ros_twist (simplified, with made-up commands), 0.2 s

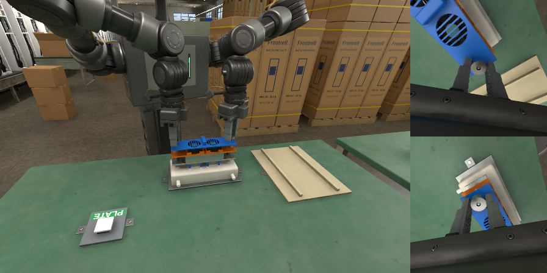R 408 -104 162, 0 0 -100, -82 57 0, 24. L 465 77 163, 0 0 -100, -38 93 0, 24. Base. Camera 920 -282 472, -76 43 -48, 48 88 2

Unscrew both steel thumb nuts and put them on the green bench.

right_twist: {linear: {x: 0.002, y: 0.000, z: 0.003}, angular: {x: 0.01, y: 0.00, z: 2.15}}
right_gripper: {position: 0.000}
left_twist: {linear: {x: 0.001, y: -0.002, z: 0.003}, angular: {x: 0.01, y: 0.03, z: 2.15}}
left_gripper: {position: 0.000}
cmd_vel: {linear: {x: 0.000, y: 0.000}, angular: {z: 0.00}}
